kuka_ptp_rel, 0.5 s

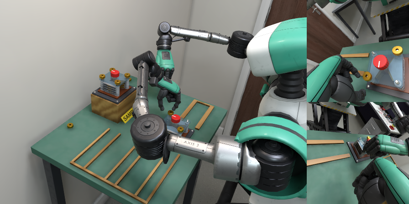R joints 108 44 -90 72 129 -99 -95, 534 -202 102, 1 1 -100, -61 79 0, 0, tips 21 44 80, 18 48 125, 6 44 74, -10 40 66, -23 39 60. L joints 94 12 -73 76 114 -94 -75, 454 -66 81, -1 1 -100, 78 63 0, 17, tips 13 -25 124, 15 -69 126, 6 -43 74, -10 -40 66, -21 -39 60. Torso joints 165. Base. Camera 127 748 709, 36 -74 -57, -87 -48 8

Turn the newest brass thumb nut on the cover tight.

R: PTP_REL {A1 -0.09, A2 0.14, A3 0.01, A4 -0.24, A5 0.04, A6 -0.14, A7 -0.37}
L: PTP_REL {A1 -2.23, A2 7.31, A3 1.08, A4 13.36, A5 0.28, A6 1.89, A7 5.48}
L: GRIP(16.4)
L: SET_thumb({thumb_x 4.0, thumb_y 2.0, thumb_z 1.0})
L: SET_index({index_x -0.1, index_y 1.2, index_z -0.4})
